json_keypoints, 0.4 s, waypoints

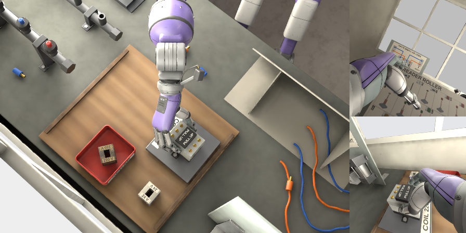R 634 -158 93, 21 60 -77, 94 -34 -1, 51, tips 16 13 125, 22 79 125, 5 79 125, -12 79 121. L 381 303 272, 37 -88 -30, -89 -25 -37, 96, tips 15 12 123, 21 -106 124, 4 -106 125, -13 -107 122. Base. Camera 913 -144 1125, -30 -5 -95, -33 94 5
{"right": {"points": [608.9, -230.4, 185.5, 600.8, -146.0, 93.5, 667.8, -170.1, 92.9], "thumb": [16.2, 12.6, 124.6], "index": [21.9, 78.7, 125.3], "middle": [4.9, 78.9, 125.4], "ring": [-12.1, 78.8, 121.3]}, "left": {"points": [335.7, 408.7, 307.4, 328.8, 288.6, 250.0, 432.4, 318.1, 293.1], "thumb": [15.0, 12.0, 123.1], "index": [21.1, -105.6, 124.2], "middle": [3.9, -106.2, 125.3], "ring": [-12.6, -106.9, 121.5]}, "base": [0.0, 0.0, 0.000]}

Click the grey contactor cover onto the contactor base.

{"right": {"points": [609.0, -229.7, 172.6, 607.2, -147.8, 80.4, 660.7, -167.2, 79.7], "thumb": [20.3, 66.7, 102.5], "index": [20.0, 46.6, 115.2], "middle": [5.0, 61.1, 120.9], "ring": [-11.7, 71.0, 120.7]}, "left": {"points": [336.3, 408.7, 307.1, 329.4, 288.6, 249.8, 433.0, 318.1, 292.7]}, "base": [-0.3, -0.2, 0.000]}
